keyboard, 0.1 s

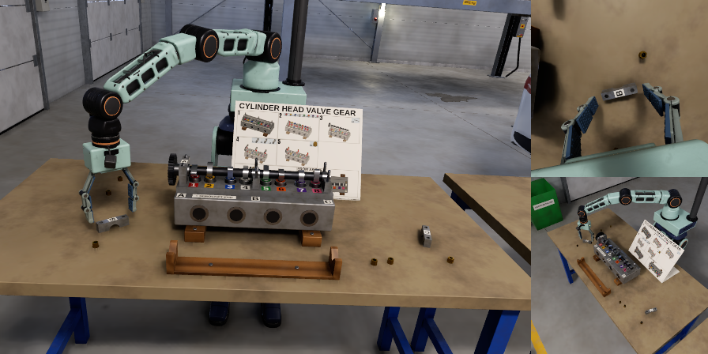R -360 536 965, 0 100 0, -77 0 -64, 98. Base. Camera 1387, 3 39 92, 100 -7 0

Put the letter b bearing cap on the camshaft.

> f4
